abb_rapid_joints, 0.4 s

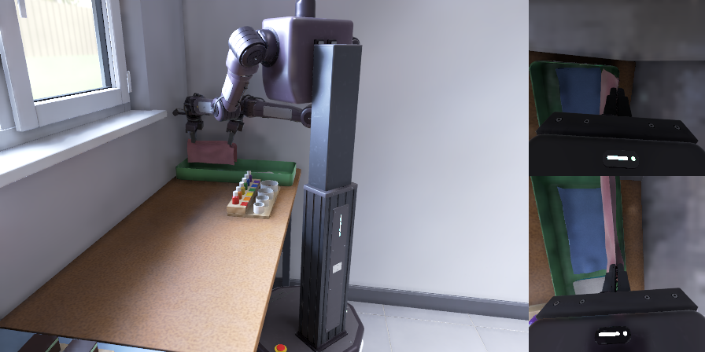R joints 19 -6 -32 79 19 -79 -32, 569 -5 159, 33 4 -94, 67 -71 21, 2. L joints 38 -6 -2 51 -4 -67 54, 707 124 159, 36 -13 -93, 64 -69 34, 2. Torso joints 882. Base. Camera -977 951 606, 75 -57 -33, -60 -80 1
T_ROB_R: MoveAbsJ [18.6,-6.0,-31.6,79.1,19.3,-79.2,-32.2], vmax, fine, tool0;
T_ROB_R: g_MoveTo 2.0;
T_ROB_L: MoveAbsJ [38.3,-6.4,-1.8,50.6,-4.2,-67.3,53.6], vmax, fine, tool0;
T_ROB_L: g_MoveTo 2.0;
Set_torso [882.0];
Set_base [0.0,0.0,0.0];

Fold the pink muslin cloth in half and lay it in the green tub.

T_ROB_R: MoveAbsJ [18.8,-5.6,-32.0,80.3,19.6,-80.5,-32.1], vmax, fine, tool0;
T_ROB_R: g_MoveTo 3.0;
T_ROB_L: MoveAbsJ [38.0,-6.6,-1.8,52.2,-4.0,-68.5,53.4], vmax, fine, tool0;
T_ROB_L: g_MoveTo 3.0;
Set_torso [857.3];
Set_base [-0.1,0.1,0.0];
